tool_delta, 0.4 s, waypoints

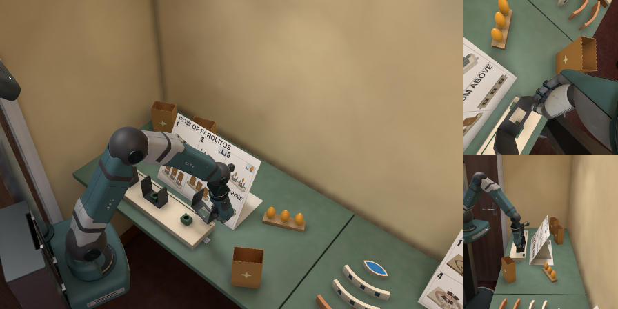R -29 1283 1005, -41 80 44, 55 60 -58, 4, tips 16 38 124, 24 56 125, 7 56 124. Base. Camera 1451, 2 70 71, 100 -2 0

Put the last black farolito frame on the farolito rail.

R466472543500490488497t501502500i500498499m500499500 B500500500
